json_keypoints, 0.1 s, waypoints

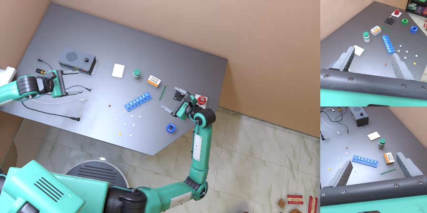R 562 -352 317, 48 67 -57, 87 -44 21, 96. L 552 79 322, 46 -74 -50, -89 -41 -21, 79. Camera 166 -209 1413, 30 -9 -95, 15 -98 14
{"right": {"points": [505.1, -432.5, 385.3, 511.7, -326.1, 305.2, 613.1, -377.5, 329.7]}, "left": {"points": [497.0, 167.3, 382.1, 507.9, 59.0, 311.5, 595.8, 99.2, 332.8]}}

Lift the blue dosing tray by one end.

{"right": {"points": [537.3, -423.9, 360.4, 528.1, -322.3, 275.9, 632.8, -355.8, 299.0]}, "left": {"points": [490.2, 145.5, 342.6, 505.2, 39.2, 272.6, 585.0, 75.9, 291.7]}}
